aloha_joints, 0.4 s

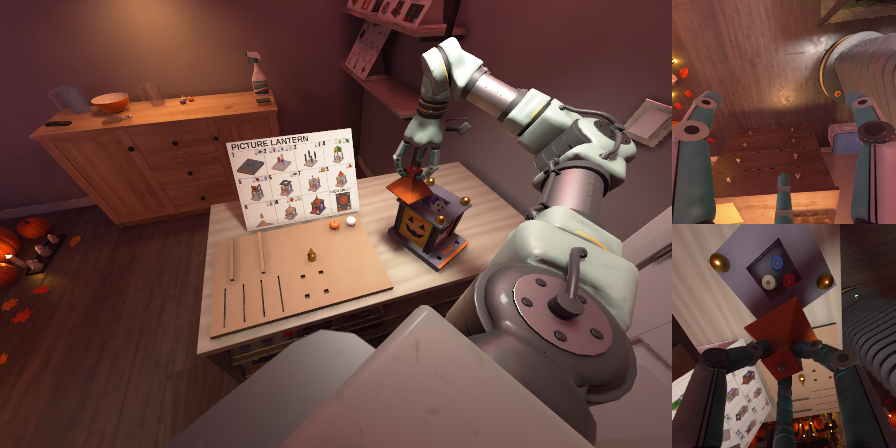R joints 91 86 -75 95 -138 134 28, 368 -561 281, 0 1 -100, -38 92 1, 31, tips 0 -25 146, 17 10 145, -22 14 146. L joints 54 95 -41 116 -125 125 -111, 308 502 277, 0 0 -100, 0 -100 0, 142, tips 0 82 147, 71 -41 147, -71 -41 147. Torso joints 409. Base. Head -40 46. Camera 85 -52 645, 53 -45 -72, -65 -76 0
[0.942, 1.660, -0.714, 2.027, -2.186, 2.183, -1.933, 1.00, 0.000, 0.082, 0.147, 0.071, -0.041, 0.147, -0.071, -0.041, 0.147, 1.586, 1.495, -1.309, 1.663, -2.404, 2.339, 0.485, 0.22, 0.000, -0.025, 0.146, 0.017, 0.010, 0.145, -0.022, 0.014, 0.146, 0.409, 0.000, 0.000, 0.000, -0.701, 0.800]

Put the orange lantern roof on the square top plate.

[0.941, 1.658, -0.713, 2.026, -2.187, 2.184, -1.934, 1.00, 0.000, 0.082, 0.147, 0.071, -0.041, 0.147, -0.071, -0.041, 0.147, 1.560, 1.607, -1.345, 1.496, -2.381, 2.236, 0.170, 0.12, 0.000, -0.010, 0.140, 0.001, 0.000, 0.136, -0.003, 0.001, 0.136, 0.409, 0.000, 0.000, 0.000, -0.700, 0.800]
